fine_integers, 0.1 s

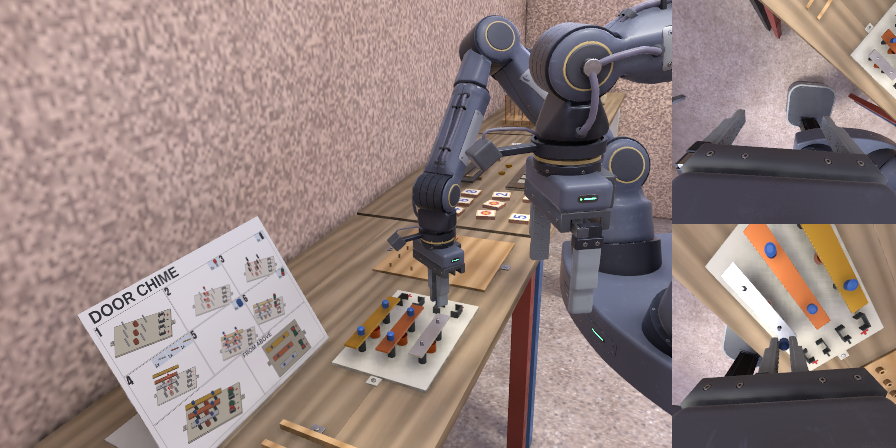R 417 -110 92, 0 0 -100, 43 -90 0, 14. L 350 303 359, 0 0 -100, 0 -100 0, 110. Base. Camera 561 829 651, 5 -92 -38, -100 -1 -9
41700,-11047,9181,30648,6854,-63,1406,34979,30343,35859,-31412,-1,22,11000,0,0,0

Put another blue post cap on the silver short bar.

42211,-9998,7900,30687,6850,3,0,34959,30361,35859,-31410,-2,35,11000,17,-9,0
